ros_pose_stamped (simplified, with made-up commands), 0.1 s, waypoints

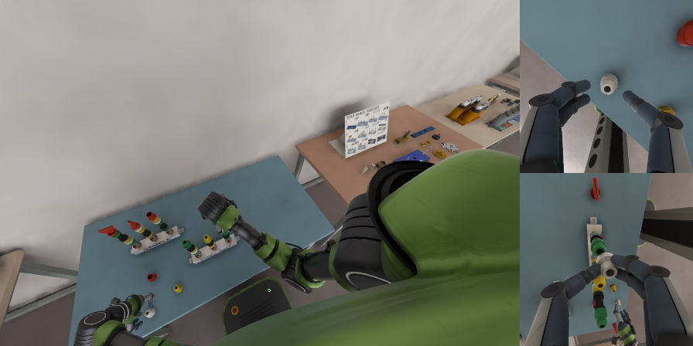R 417 4 1058, -18 1 -98, -98 -13 17, 13, tips 0 -14 142, 12 14 145, -12 17 146. L 288 412 860, -9 10 -99, 64 -75 -13, 45, tips 0 32 145, 12 -31 147, -12 -31 147. Base. Camera 100 -31 1788, 55 -26 -79, -43 -90 0
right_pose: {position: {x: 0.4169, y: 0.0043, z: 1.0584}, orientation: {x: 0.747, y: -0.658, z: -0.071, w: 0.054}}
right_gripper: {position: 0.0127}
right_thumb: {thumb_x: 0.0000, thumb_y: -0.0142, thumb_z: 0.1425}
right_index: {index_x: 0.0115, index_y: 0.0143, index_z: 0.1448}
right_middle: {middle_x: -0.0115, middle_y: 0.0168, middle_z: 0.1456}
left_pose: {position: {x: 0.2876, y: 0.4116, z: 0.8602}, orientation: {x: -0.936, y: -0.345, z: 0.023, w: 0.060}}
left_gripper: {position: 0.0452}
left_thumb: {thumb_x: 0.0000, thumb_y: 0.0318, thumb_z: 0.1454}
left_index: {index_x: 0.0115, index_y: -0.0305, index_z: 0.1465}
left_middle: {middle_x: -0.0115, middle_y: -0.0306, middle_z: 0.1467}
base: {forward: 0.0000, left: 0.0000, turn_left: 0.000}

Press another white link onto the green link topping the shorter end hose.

right_pose: {position: {x: 0.4244, y: -0.0024, z: 1.0508}, orientation: {x: 0.736, y: -0.671, z: -0.072, w: 0.053}}
right_gripper: {position: 0.0000}
right_thumb: {thumb_x: 0.0000, thumb_y: 0.0039, thumb_z: 0.1354}
right_index: {index_x: 0.0115, index_y: -0.0007, index_z: 0.1388}
right_middle: {middle_x: -0.0115, middle_y: -0.0042, middle_z: 0.1366}
left_pose: {position: {x: 0.2871, y: 0.4120, z: 0.8607}, orientation: {x: -0.936, y: -0.345, z: 0.023, w: 0.060}}
left_gripper: {position: 0.0446}
left_thumb: {thumb_x: 0.0000, thumb_y: 0.0314, thumb_z: 0.1455}
left_index: {index_x: 0.0115, index_y: -0.0302, index_z: 0.1467}
left_middle: {middle_x: -0.0115, middle_y: -0.0304, middle_z: 0.1469}
base: {forward: -0.0001, left: -0.0007, turn_left: 0.000}
